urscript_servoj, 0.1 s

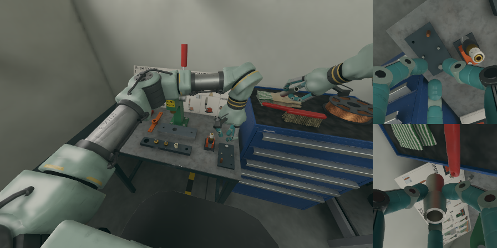R joints 90 48 -64 82 -128 85 50, 695 -302 332, 66 24 -71, -62 72 -33, 20, tips 0 -17 145, 15 9 145, -16 10 145. L joints 96 4 -86 83 -124 117 127, 489 -56 205, -1 0 -100, 5 100 0, 21, tips 0 19 147, 16 -9 146, -16 -9 146. Torso joints 348. Base. Head 14 42. Camera 108 18 589, 72 18 -67, 24 -97 0
servoj([1.5714, 0.8336, -1.1217, 1.4280, -2.2419, 1.4821, 0.8693]) # right
rq_move(220) # right
set_thumb([0.000, -0.017, 0.145]) # right
set_index([0.015, 0.009, 0.145]) # right
set_middle([-0.016, 0.010, 0.145]) # right
servoj([1.6832, 0.0671, -1.5002, 1.4446, -2.1558, 2.0462, 2.2250]) # left
rq_move(217) # left
set_thumb([0.000, 0.019, 0.147]) # left
set_index([0.016, -0.009, 0.146]) # left
set_middle([-0.016, -0.009, 0.146]) # left
set_torso([0.348])
set_base([0.000, 0.000, 0.0000])
set_head([0.2454, 0.7346])

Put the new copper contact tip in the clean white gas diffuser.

servoj([1.5727, 0.8311, -1.1227, 1.4281, -2.2438, 1.4832, 0.8711]) # right
rq_move(246) # right
set_thumb([-0.001, 0.001, 0.135]) # right
set_index([-0.009, -0.005, 0.129]) # right
set_middle([0.009, -0.004, 0.129]) # right
servoj([1.5904, 0.0406, -1.5077, 1.4677, -2.2231, 2.0086, 2.4044]) # left
rq_move(216) # left
set_index([0.016, -0.009, 0.147]) # left
set_middle([-0.017, -0.010, 0.147]) # left
set_base([0.000, 0.000, 0.0001])
